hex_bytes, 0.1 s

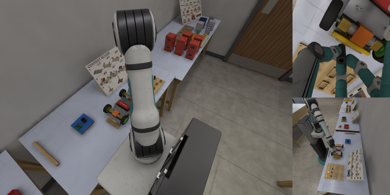R -77 723 589, 0 100 1, -58 -1 81, 11, tips 0 -13 146, 100 -33 140, 8 11 146, -8 11 147, -89 -29 145. Base. Camera 1735, 0 81 59, 100 0 0

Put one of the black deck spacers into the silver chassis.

8CA79B8177F97FE870FFF800800800800800800800800800800800800800800800800800800
